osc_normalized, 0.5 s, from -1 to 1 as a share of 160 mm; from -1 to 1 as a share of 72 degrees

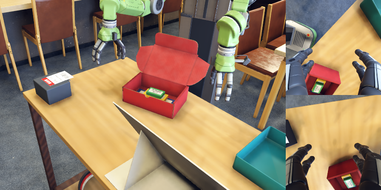R 477 -259 130, 3 -3 -100, -91 41 -4, 112, tips 19 -65 147, 18 64 147, -18 63 147, -18 -62 147. L 473 253 131, 3 4 -100, 91 42 5, 111, tips 19 64 147, 18 -63 147, -18 -63 147, -18 63 147. Base. Camera 1378 396 672, -74 -38 -56, -48 87 4

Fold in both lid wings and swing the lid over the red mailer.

[-0.175, 0.025, 0.024, -0.030, -0.027, 0.007, -0.60, 0.000, 0.031, 0.001, 0.000, -0.032, 0.000, 0.000, -0.038, 0.000, 0.000, 0.045, 0.000, -0.177, -0.027, 0.022, 0.031, -0.029, -0.006, -0.53, 0.000, -0.034, 0.001, 0.000, 0.045, 0.000, 0.000, 0.051, 0.000, 0.000, -0.047, 0.000, 0.000, 0.000, 0.000]
